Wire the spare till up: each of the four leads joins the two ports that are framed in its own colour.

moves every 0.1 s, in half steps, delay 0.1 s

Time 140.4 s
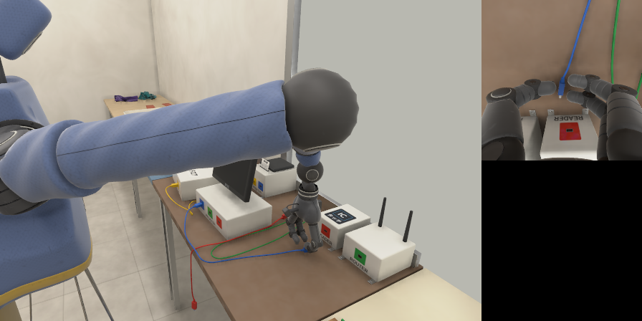C522 R551656460500600500464500593018t500479658i515519660m485520660e526524364

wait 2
R502506502
R506516504
R502518502498504506500
R496512498495508512500
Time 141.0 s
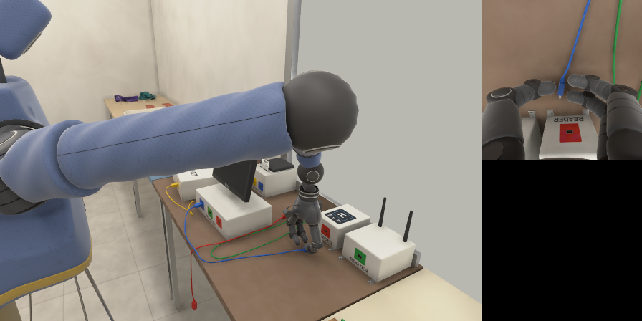C522 R551658460500600500464500593018t500479658i515519660m485520660e526525365

R496504492495506512500
R497498490498502508500
R501492490498500506500
R501492490498500508500
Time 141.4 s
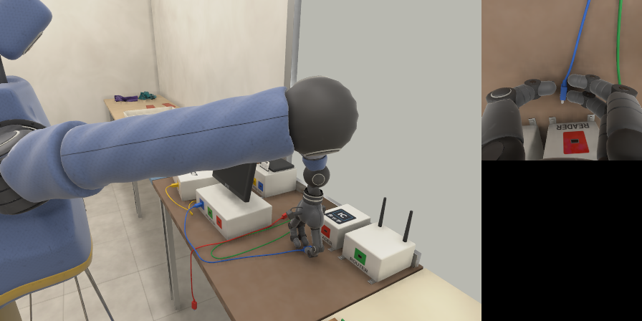C522 R551660459492600498467500595018t500479658i515519660m485520660e527527367

R502494492498500508500t500502499i500498499m500498499
R500496492498500506500t500504500i500497500m500497500
R500496492t500501500i500499500m500499500
R501496490t500502499i500498499m500498499
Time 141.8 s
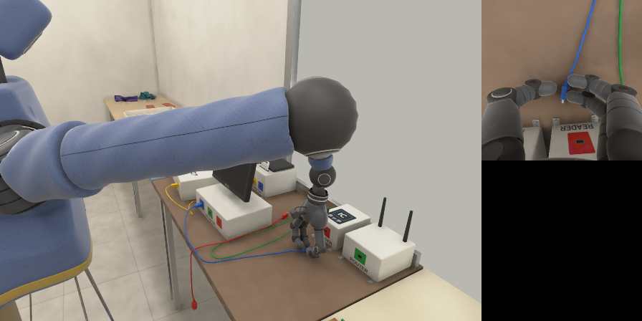C522 R552659457488599496467499595016t500480658i515518660m485519660e527527367

R501498490500500498500t500499500i500499500m500499500
R498502492500500496500t500501500i500498500
R498504496500500494500t500503499i500497499m500498499
R498502498t500500501i500500501m500500501
